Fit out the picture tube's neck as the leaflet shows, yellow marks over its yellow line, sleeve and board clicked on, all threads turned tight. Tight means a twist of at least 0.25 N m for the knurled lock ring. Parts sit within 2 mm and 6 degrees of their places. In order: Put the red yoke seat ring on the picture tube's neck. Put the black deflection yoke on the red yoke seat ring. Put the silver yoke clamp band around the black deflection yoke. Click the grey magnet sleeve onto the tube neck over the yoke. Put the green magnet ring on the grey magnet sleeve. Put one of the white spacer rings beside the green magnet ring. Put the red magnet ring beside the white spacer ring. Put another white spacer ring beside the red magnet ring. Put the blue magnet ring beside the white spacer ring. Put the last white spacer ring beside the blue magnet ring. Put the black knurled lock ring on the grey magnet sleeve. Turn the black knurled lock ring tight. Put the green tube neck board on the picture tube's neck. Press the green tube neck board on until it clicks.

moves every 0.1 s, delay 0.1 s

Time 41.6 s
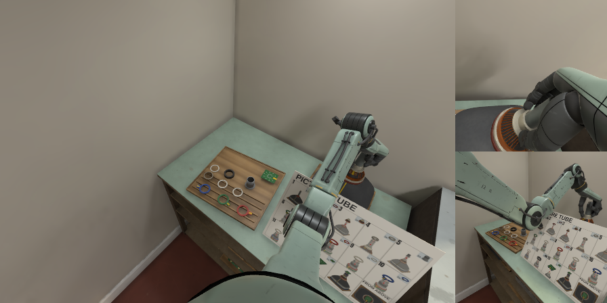C546 R625650380504600500598496517041t517525648i531585650m508586648r486551569e548629307

Rr500497508
Rm500500501r500499506
Rr500500504
Rr500500503
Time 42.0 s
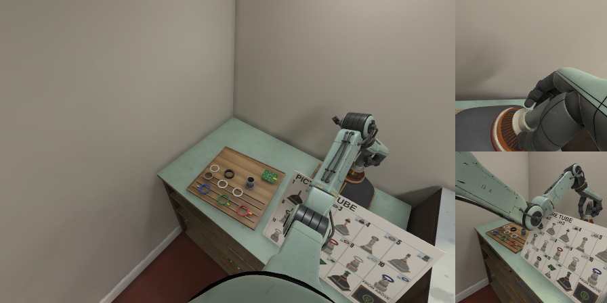C546 R625650380504600500598496517045t519524648i531588650m508588650r486548578e548629307

Rr500500502
hold
R500493500t501497501i500503500m500504500
R500482500t501496501i500504500m500505500
R500468500t501496500
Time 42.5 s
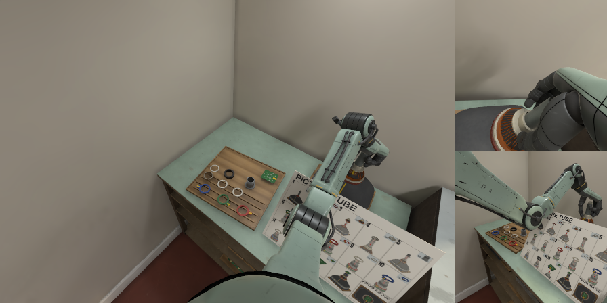C546 R625648380504600500598496517048t519522649i531590650m508589650r486548580e548628307

R500456500
R493453501500499500500m500501500
R480458503500497500500
R466473504499495501500
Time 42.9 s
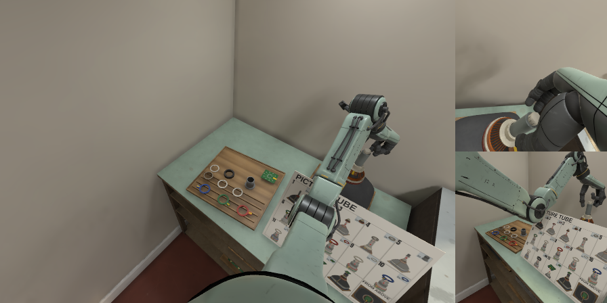C546 R623630380504600501598495518053t520520648i531592650m508593650r486548580e550621312

R454492506499493501500
R448508507499492501500
R447516507499491501500
R448520506499491501500
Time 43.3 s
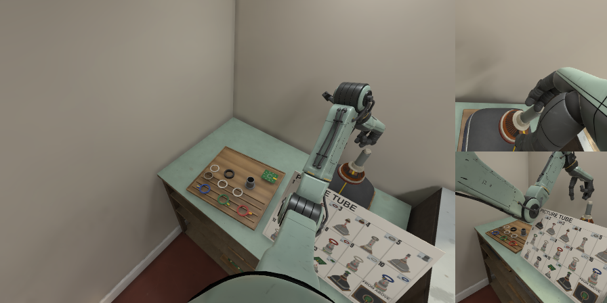C546 R604627383504600501596496529054t520520648i531592650m508593650r486548580e540628312

R449522506500492501500
R449523506500492501500
R450523506499491502500
R450523506499491502500
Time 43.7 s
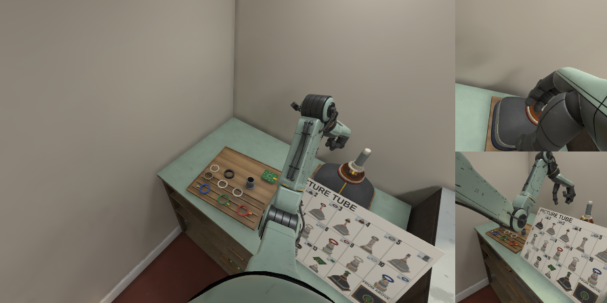C546 R581636386504600501591496541054t520520648i531592650m508593650r486548580e527638308

R450522506500492501500
R451522506500492501500
R451522506499492501500
R451522506499492501500
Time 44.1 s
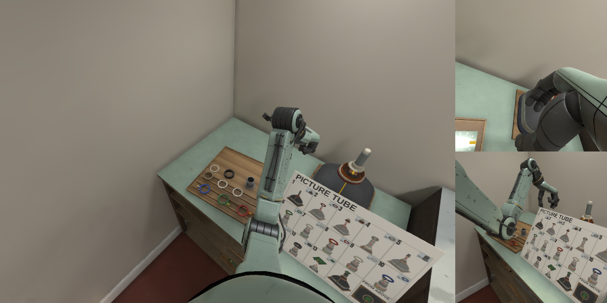C546 R560646388502600501585497552054t520520648i531592650m508593650r486548580e516645304

R451522506500492501500
R451522506500492501500
R451522506500491501500
R451522506500491501500
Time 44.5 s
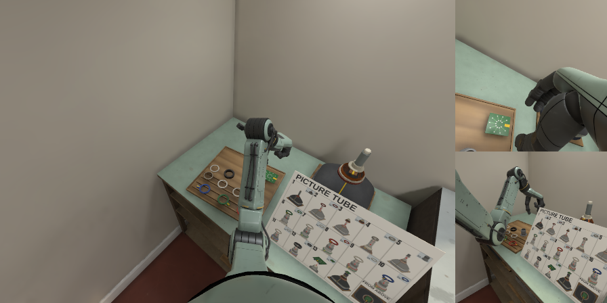C546 R538656391502600501578498562054t520520648i531592650m508593650r486548580e507649299

R450522505500492501500
R451522506500492501500
R451522506500492501500
R451521506500492501500
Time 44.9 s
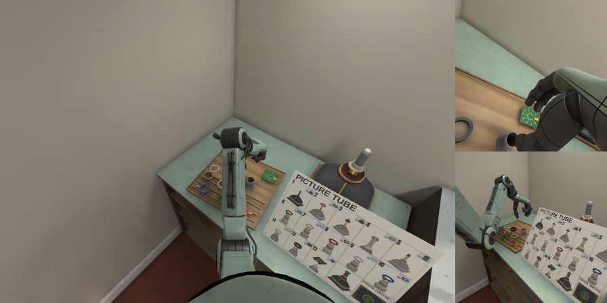C546 R516665394501600501570499572054t520520648i531592650m508593650r486548580e499652295

R451522506500492501500
R451522506500491501500
R451521506500491501500
R452520505500492501500
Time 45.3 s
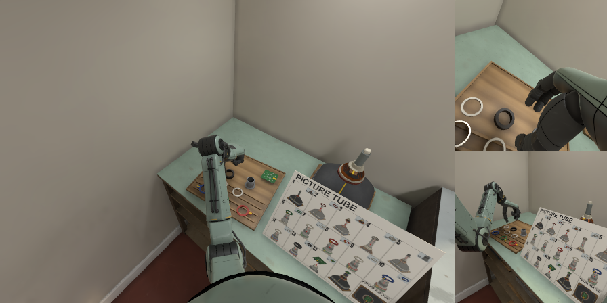C546 R494675397501600500560499580054t520520648i531592650m508593650r486548580e492653293

R453520505500492501500
R462519505500493501500
R475518503500496501500
R488513501
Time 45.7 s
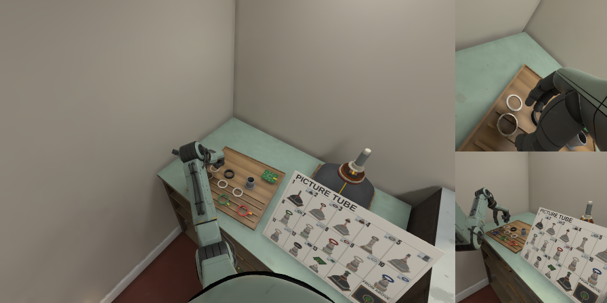C546 R476684399500600499551500586054t520520648i531592650m508593650r486548580e487652292

R497506500
hold
R500500500
hold
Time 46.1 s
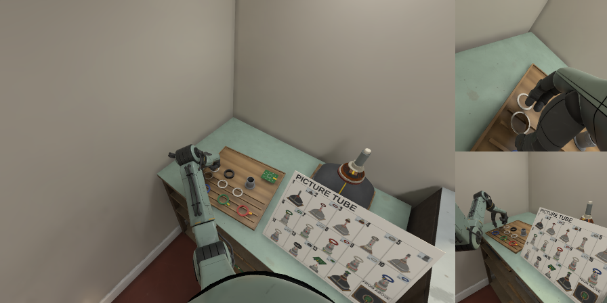C546 R474687399500600499551501586054t520520648i531592650m508593650r486548580e486652292

R501504501500499500500
R501513502501499500500
R501518501
R501516501
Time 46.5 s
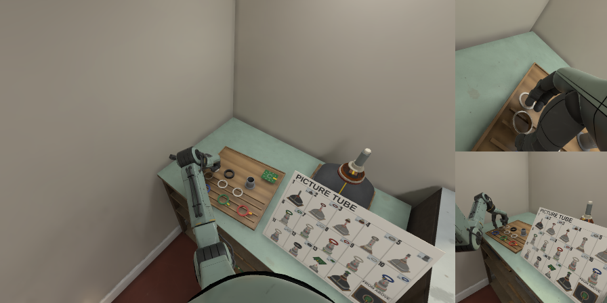C546 R474691400500600500550500587054t520520648i531592650m508593650r486548580e487653291

R500511500
R500505500
R500501500
hold
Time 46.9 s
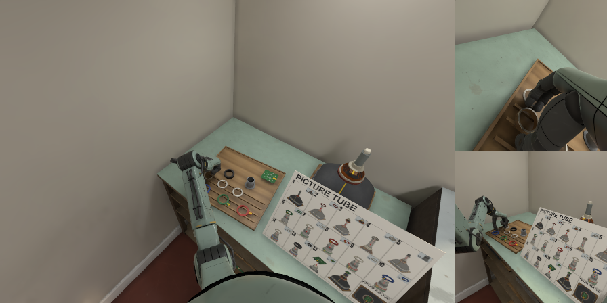C546 R474694400500600500550500587054t520520648i531592650m508593650r486548580e487653291

hold
Rt500504500i500495500m500496500
Rt500505500i500494500m500495500
Ri500494500m500495500
Rt500504500i500494500m500495500
Rt500504500i500494500m500495500
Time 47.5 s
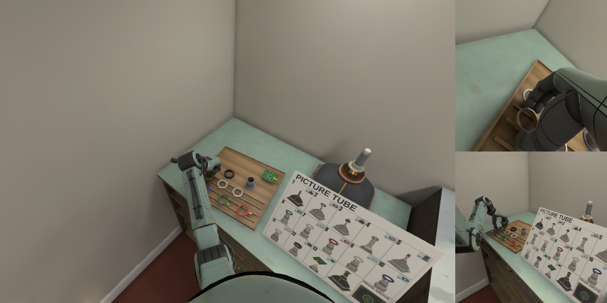C546 R474694400500600500550500587044t520524648i531586650m508588650r486548580e487653290

Rt500499500i500497500m500495500
Ri499499499m500495500
Rt500503500i499496499m500499500
Rt500511499i499494499m500498499r500501498
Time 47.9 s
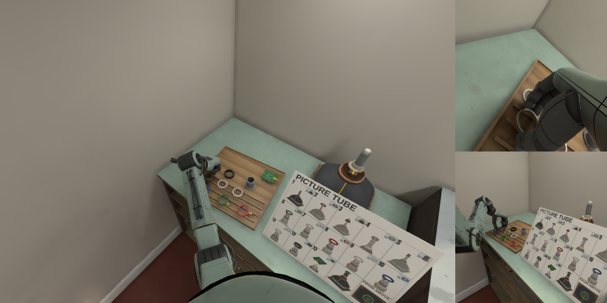C546 R474694400500600500550500587041t520522649i531583650m508582650r486548580e487653290

Rt501514498i500493499m500498498r500500496
Rm500497499
Rt501512498i499492499m500495499r500500496
Rt501512498r500500497
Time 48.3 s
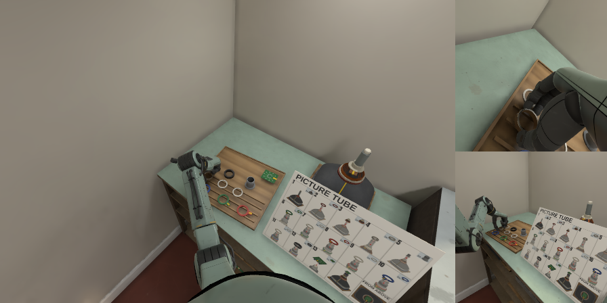C546 R474694400500600500550500587038t520525649i531583650m508583650r486548576e487653290

Ri499492498m500494498r500500497
Rt501513498r500501497
Ri499492498r500501497
Rr500501497
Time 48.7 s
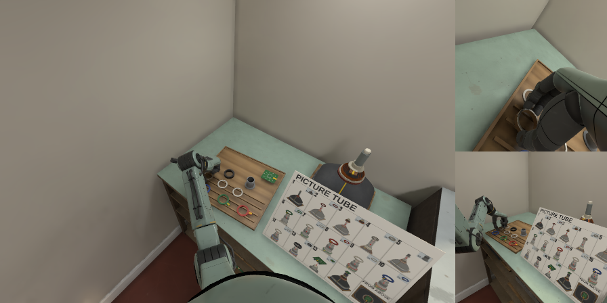C546 R474694400500600500550500587038t519525649i531582650m508583650r486549572e487653290

R500501500r500501497
hold
hold
R501490500t501515497i499492498r500502498
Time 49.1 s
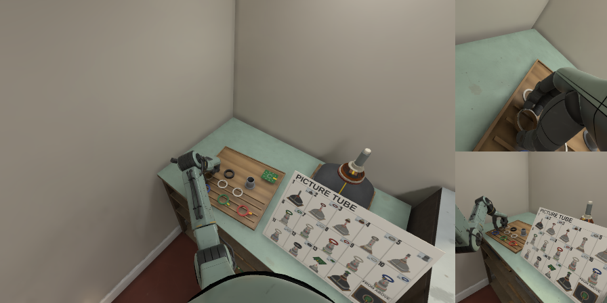C546 R474694400500600500550500587038t519525649i531582650m508582650r486550569e487653291

R505479499
R519474498i499491498r500501499
R536474496500501500500t502516497m499494498
R545474495500502500500t502517497
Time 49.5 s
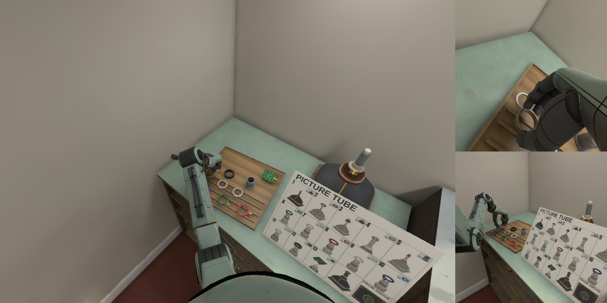C546 R480686399500600501550499586038t519525649i532582650m508583650r486552567e490654291

R548475495500502500500
R548476494500502500500
R548476494499502500500
R549475495499502500500
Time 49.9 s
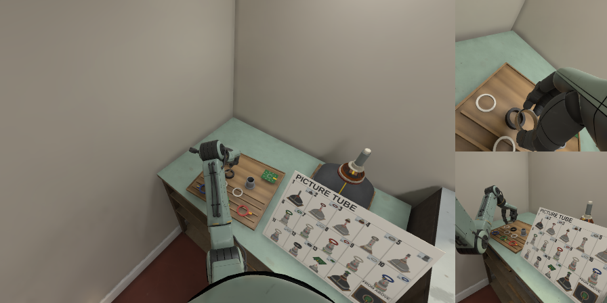C546 R501675396499600501553499585037t520526649i532582650m507583650r486552567e498654291

R549475495500502499500
R549476494500502499500
R548476494500502500500
R548475495500502500500
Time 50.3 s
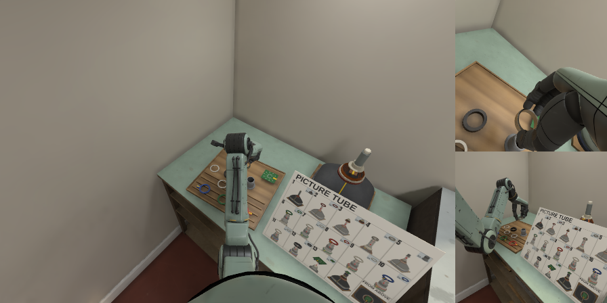C546 R522664394500600501555499583037t520526649i532582650m507583650r486552567e506653294

R549475495500502499500
R549476494500503499500
R548475495
R548475494500502500500
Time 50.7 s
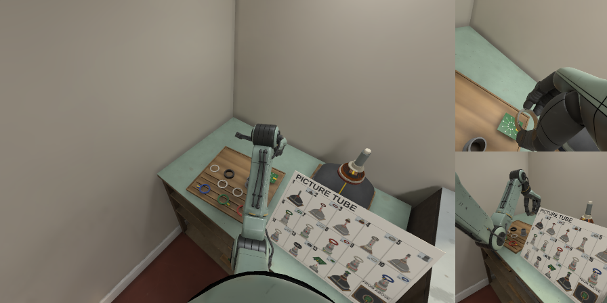C546 R544653391500600501558499581037t520526649i532582650m507583650r486552567e516649298

R548475494500502500500
R549475494500503499500
R549475495
R548476495500502500500
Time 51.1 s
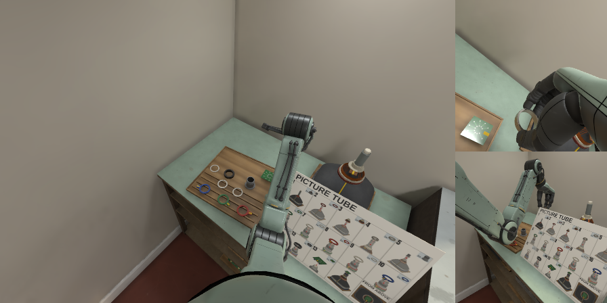C546 R565642389500600502560499580037t520526649i532582650m507583650r486552567e528642303

R548476494500502500500
R549475494500502500500
R549475494500502499500
R549476494500502499500
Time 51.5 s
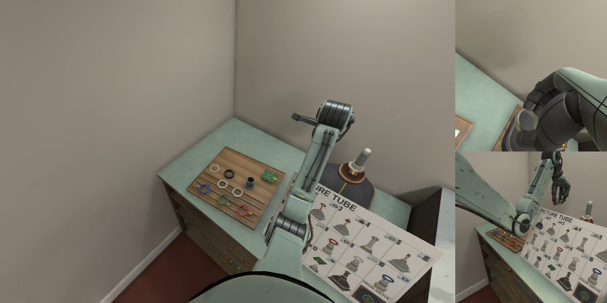C546 R587631386500600501563499578037t520526649i532582650m507583650r486552567e541633307

R548477494501502500500
R550480494501503500500
R551483494
R551490494500502499500
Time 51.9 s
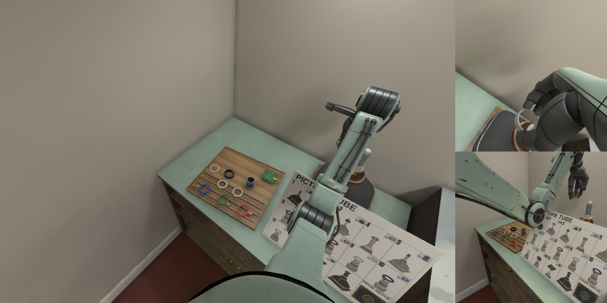C546 R608622383499600501565499576037t520526649i532582650m507583650r486552567e555622307

R547498494501502499500
R532509496
R515516499501501499500
R504512500
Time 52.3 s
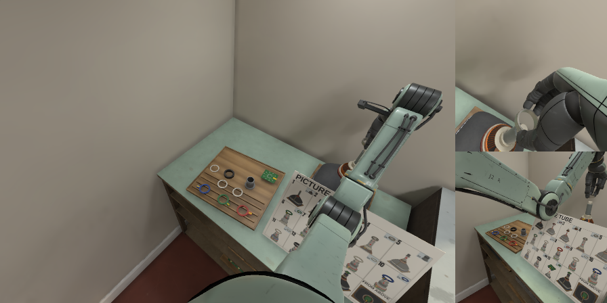C546 R625623381499600502567499575037t520526649i532582650m507583650r486552567e561618305

R500504501
hold
Rt500516497i498490498
R499501499
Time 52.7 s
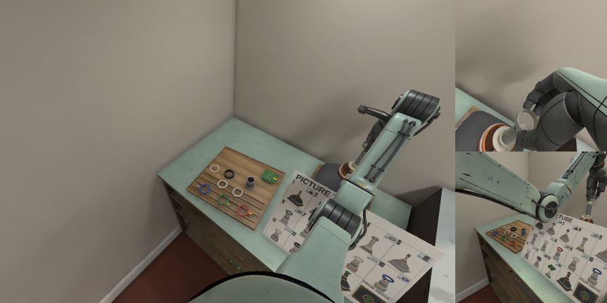C546 R626625381500600502567498574037t520526649i532582650m507583650r486552567e561619305

R498503495500500501500
R497507492500500502500
R498515494
R500524498
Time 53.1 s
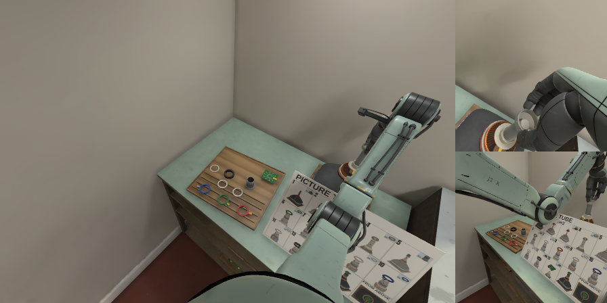C546 R625627379499600502567499574037t519526649i531582650m507583650r486552567e561622303

R500530500
R500530500
R500527499
R500521499
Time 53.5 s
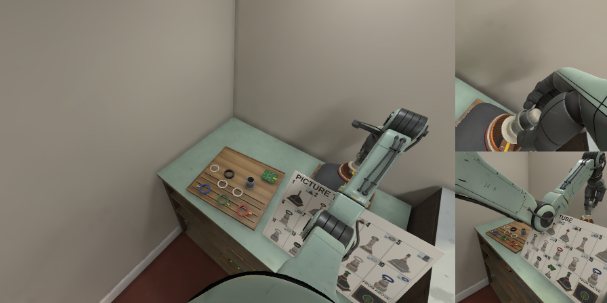C546 R625640379498600502567500574037t519526649i531582650m507583650r486552567e558628299

R500512500
hold
hold
hold
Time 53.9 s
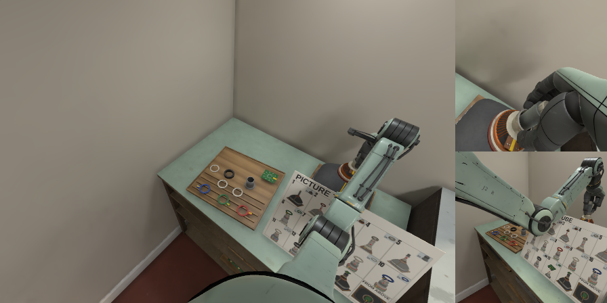C546 R625644379498600502567499574037t519526649i531582650m507583650r486552567e557629299

hold
R500502500501498501500
R500503501501496501500
R500503501501494500500
R500502500501493500500
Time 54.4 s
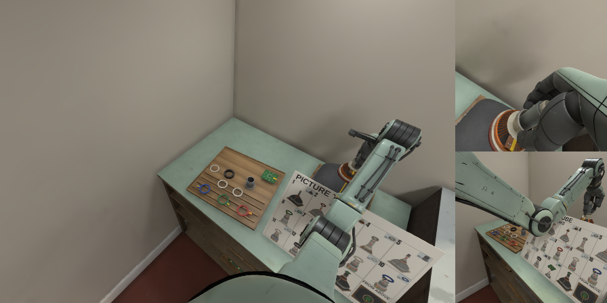C546 R625645379498600503564499577037t519526649i531582650m507583650r486552567e557629298

R500502500500493500500
R500502500500493500500t502517496m501494498
R500503500500493500500
R500502500500493500500
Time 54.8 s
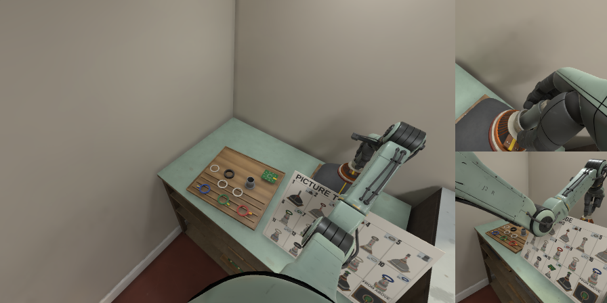C546 R625646379498600503555499584037t519526649i531582650m508583650r486552567e559629297

hold
hold
hold
hold
R500503500
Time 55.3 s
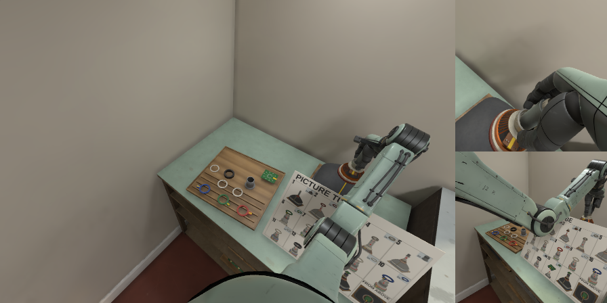C546 R625647379497600503551499586037t519526648i531582651m508583650r486552567e559628297

R500507500
R499508500
R499507500
hold
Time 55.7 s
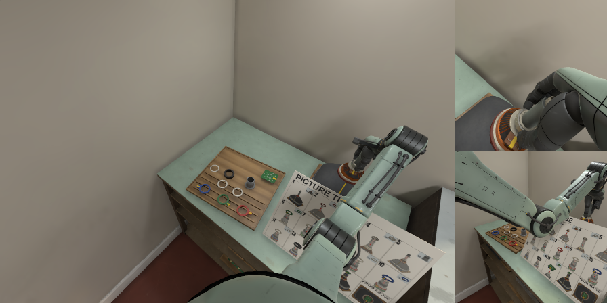C546 R625649379497600503551499586037t519526648i531582651m508583650r486552567e559630296

hold
R500500500
hold
Rt502512498i499492498m500495499
Rt500504500i500497500m500498500
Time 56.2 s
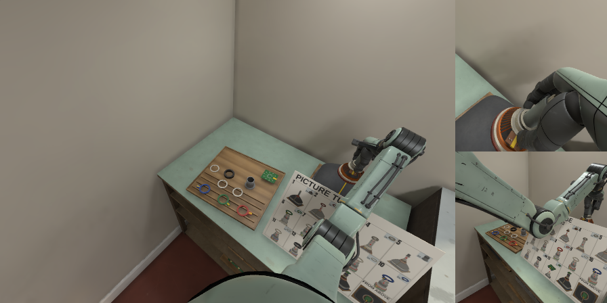C546 R625650379497600503551499586037t519526648i531582651m508583650r486552567e559630296

Rt500499500i500501500m500501500
hold
Ri500501500m500501500
Rt500500499i500501500m500501500
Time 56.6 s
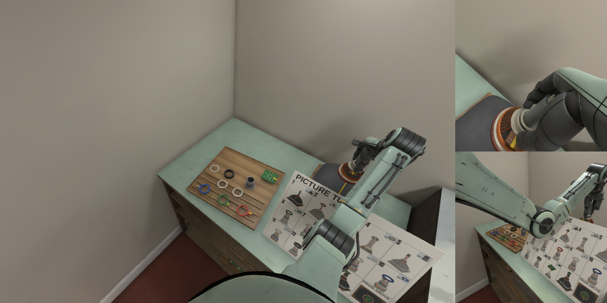C546 R625650379497600503551499586041t519524649i531584651m508584650r486552567e559630296

Rt500498500i500503500m500503500
Rt500496500i499507499m500506500r500499503
Rm500506500r500497507
Rt500499500i499503499m500503500r500497508
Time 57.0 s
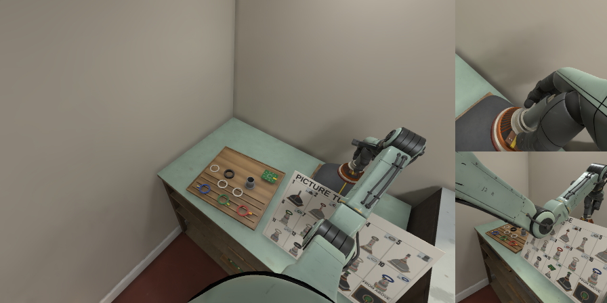C546 R625650379497600503551499586050t519521648i531590650m508590650r486550570e559630296

Rt500502500r500498508
Ri500499500r500500506
Rr500500504
hold
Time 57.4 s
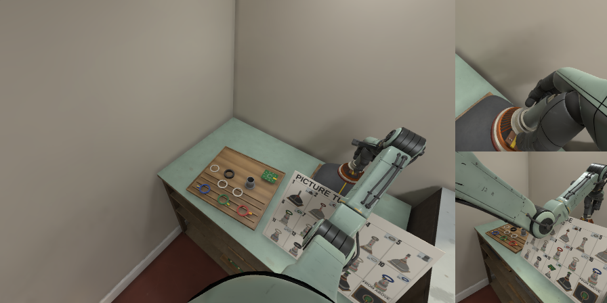C546 R625650379497600503551499586048t519522648i531590650m508590650r486549579e559630296

hold
R500488500t500499500i500501500
R500474500
R500459500
R497453499
